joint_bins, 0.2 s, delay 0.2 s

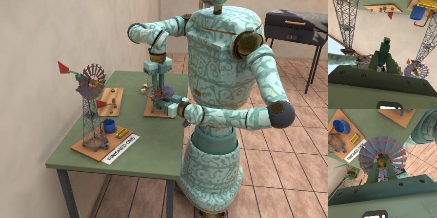R joints 98 0 -81 90 -134 124 131, 418 69 256, 0 -1 -100, -100 -10 0, 21. L joints 50 62 -78 122 20 17 24, 416 76 197, 35 -94 -3, 94 35 1, 21. Torso joints 299. Base. Camera 860 940 729, -41 -76 -51, -88 47 0

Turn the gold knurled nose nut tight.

127 128 128 129 127 129 125 83 128 128 128 128 128 128 128 0 128 128 128 128
